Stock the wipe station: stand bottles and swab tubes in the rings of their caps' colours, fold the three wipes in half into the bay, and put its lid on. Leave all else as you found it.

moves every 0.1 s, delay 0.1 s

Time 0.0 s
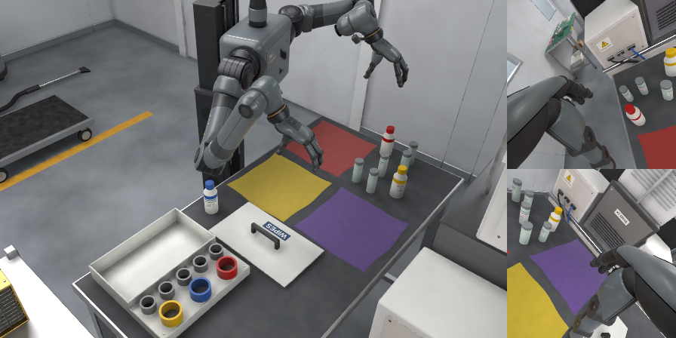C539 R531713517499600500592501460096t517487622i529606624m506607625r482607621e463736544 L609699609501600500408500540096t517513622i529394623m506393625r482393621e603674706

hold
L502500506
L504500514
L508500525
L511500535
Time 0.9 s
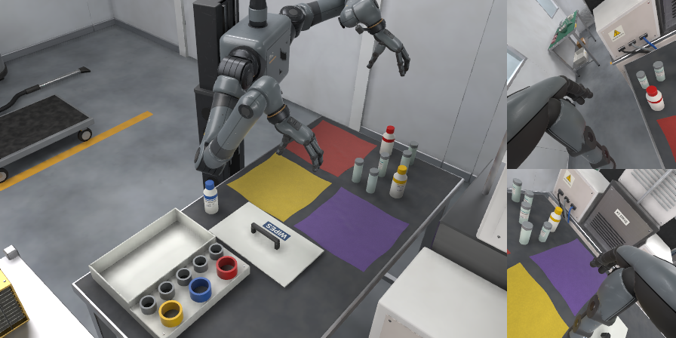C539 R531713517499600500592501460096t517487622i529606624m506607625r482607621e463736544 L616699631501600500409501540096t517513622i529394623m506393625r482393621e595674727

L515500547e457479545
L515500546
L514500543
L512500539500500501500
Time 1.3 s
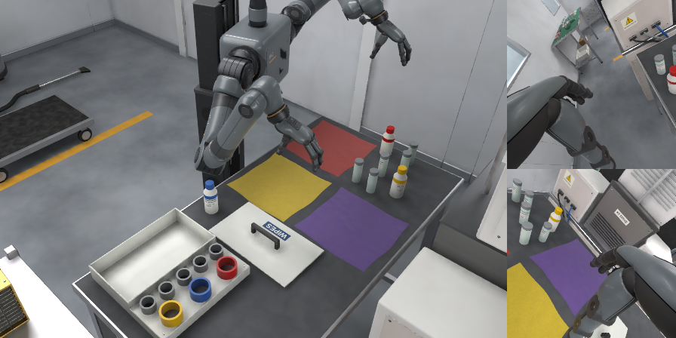C539 R531713517499600500592501460096t517487622i529606624m506607625r482607621e463736544 L624699653501600500409501541096t517513622i529394623m506393625r482393621e572664750

L510500531
L508500523
L505500513
L502500505
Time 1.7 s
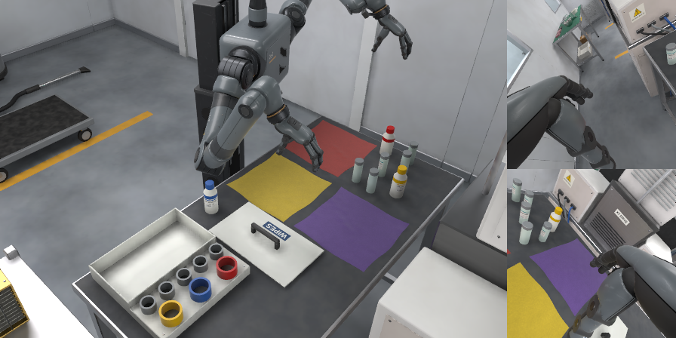C539 R530713517499600500592501460096t517487622i529606624m506607625r482607621e463736544 L627699663500600500409500541096t517513622i529394623m506393625r482393621e561657753

hold
hold
hold
R500497500 L500498500
R500491500e500492500 L500492500e500492500
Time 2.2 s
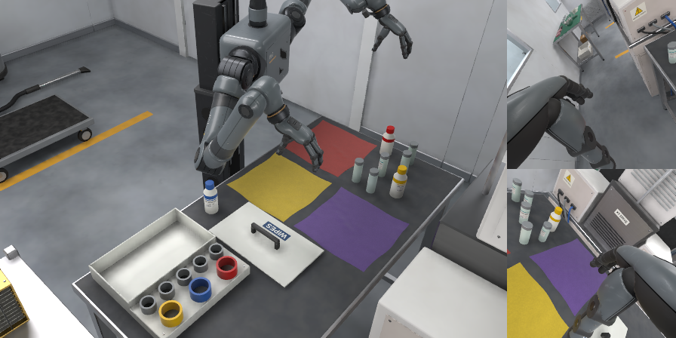C539 R531713517499600500592501460096t517487622i529606624m506607625r482607621e463736544 L627699664500600500409500541096t517513622i529394623m506393625r482393621e560656754

R500484500e500484501 L500484500e500483500
R500477500e500478500 L500477500e500478500
R499473501e501475496 L499473500e500478500
R500475500e501477497 L500475500e500479500
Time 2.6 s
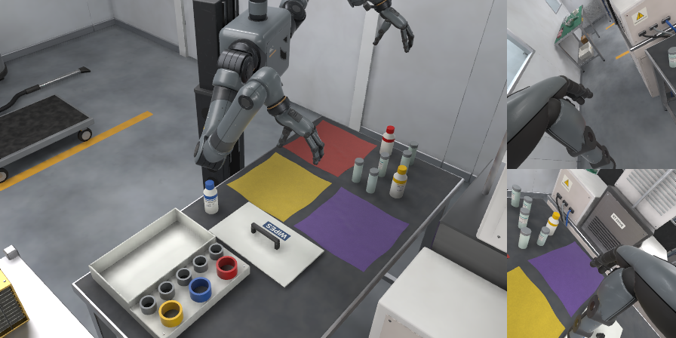C539 R531705517499600500592501460096t517487622i529606624m506607625r482607621e464730543 L627691664500600500409500541096t517513622i529394623m506393625r482393621e560650754

R500478500e501479499 L500478500e500480500
R500481500e500481501 L500481500e500480500
R500481500e499480501 L500481500e500480500
R500480500e500480500 L500480500e500480500
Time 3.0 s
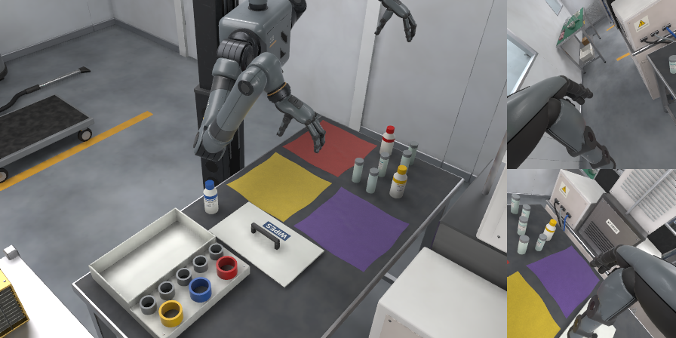C539 R530696517499600500592501460096t517487622i529606624m506607625r482607621e464721542 L627681663500600500409500541096t517513622i529394623m506393625r482393621e560641753

R500480500e500480500 L500480500e500480500
R500484500e498483504 L500485500e499480501
Re498490506 L500492500e499486501
hold
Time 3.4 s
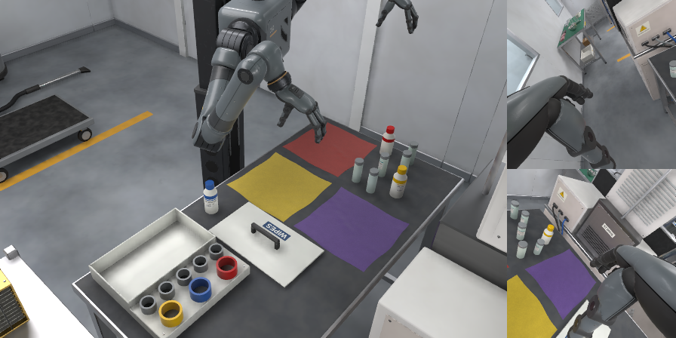C539 R531688517499600500592500460096t517487622i529606623m506607625r482607621e463711544 L627674663500600500409500541096t517513622i529394623m506393625r482393621e560631754

R500500500
hold
hold
hold
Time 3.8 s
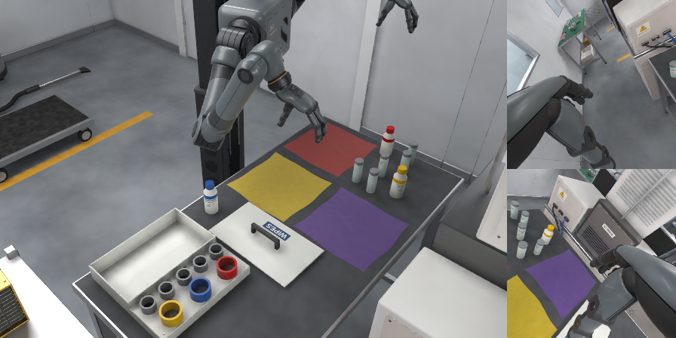C539 R531688517499600500592501460096t517487622i529606623m506607625r482607621e464712544 L627674663500600500409500541096t517513622i529394623m506393625r482393621e560631754

R501499501500499500500
R504499503499496499500
R509499505497492499500 L500500500
R515498507495487498500e500497497
R521497511494482497500e500495496
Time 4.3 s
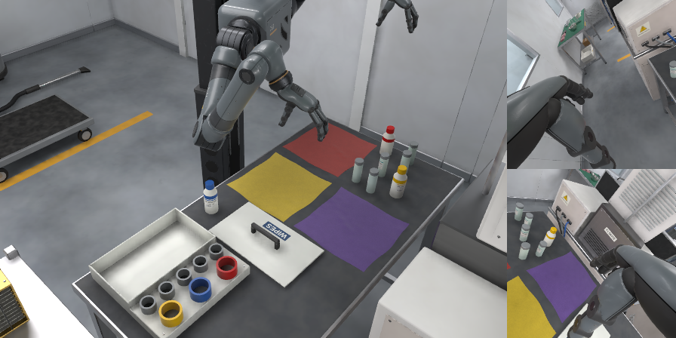C539 R533688518501600497595498468096t517487622i529606623m506607625r482607621e464711543 L627674663500600500409500541096t517513622i529394623m506393625r482393621e560631754

R525496515493478496500e502496495
R529496520491474494500e504496495
R533495524490470492500e504496494
R536495529490467490500e505495494
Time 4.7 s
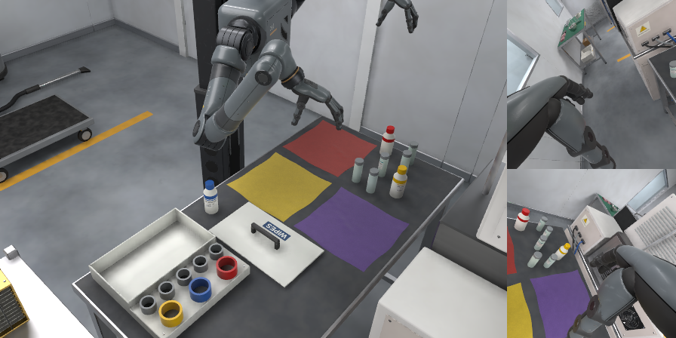C539 R543687524508599489600491498096t517487622i529606623m506607625r482607621e465709541 L627674663500600500409500541096t517513622i529394623m506393625r482393621e560631754

R537494535490466488500e506494493
R538493540491464486500e506494493
R537492543492464483500e506493493
R536491546493465480500e506493493
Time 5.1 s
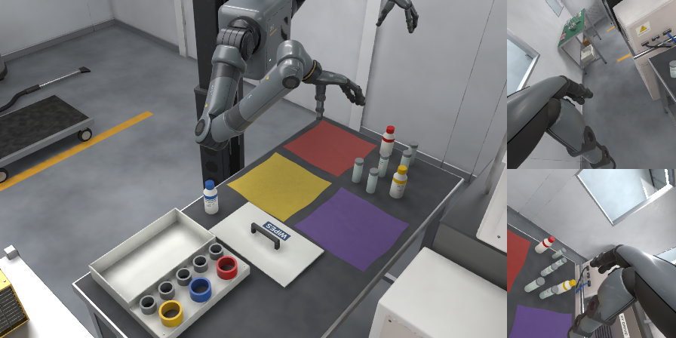C539 R562684541536592486581477554096t517487622i529606623m506607625r482607621e468706537 L627674663500600500409500541096t517513622i529394623m506393625r482393621e560631754

R535491548495467478500e506493492
R533490547497470476500e506492493
R532490543500474475500e506491493
R531492538502480475500e506491493
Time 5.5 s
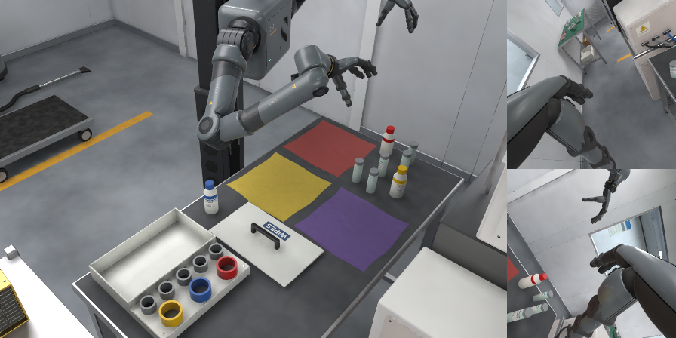C539 R576680559563578501543464583096t517487622i529606623m506607625r482607621e470703534 L627674664500600500409500541096t517513622i529394623m506393625r482393621e560632754

R531496530503487477500e505491493
R533501521504493478500e504490493
R534509511504500481500e503490494
R536518500504508486500e503490494
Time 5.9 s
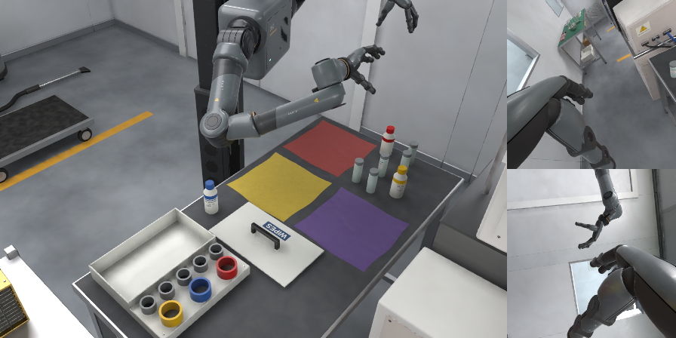C539 R590677573583553519511452587096t517487622i529606623m506607625r482607621e473698531 L627674664500600500409500541096t517513622i529394623m506393625r482393621e560631754

R534522491505515492500e502490494
R529519486511520499500e500489494
R521510486519522506500e502491496
R515503486524522511500
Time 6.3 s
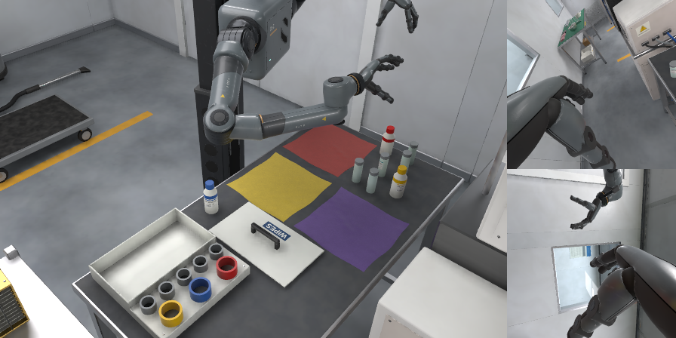C539 R606686569590543504525439575096t517487622i529606623m506607625r482607621e474692527 L627674663500600500409500541096t517513622i529394623m506393625r482393621e560631754

R510502486527522514500
R507507484527522516500e503492496
R505513482525522517500e504494497
R501520482522522519500e505494497
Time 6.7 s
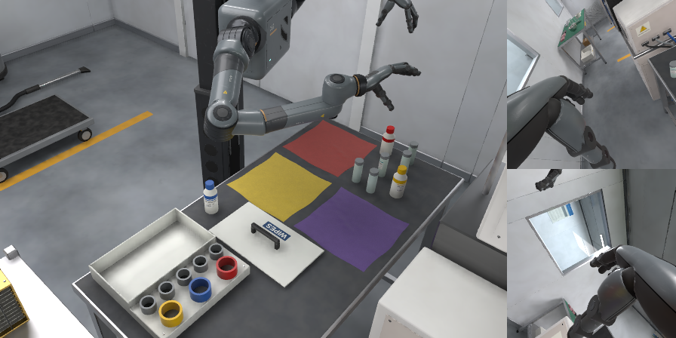C539 R609689562578562496559428536096t517487622i529606623m506607625r482607621e475689526 L627674664500600500409500541096t517513622i529394623m506393625r482393621e560631754

R497523482519521520500e506491496
R493527485516519521500
R489528488513518521500
R484529490511517521500
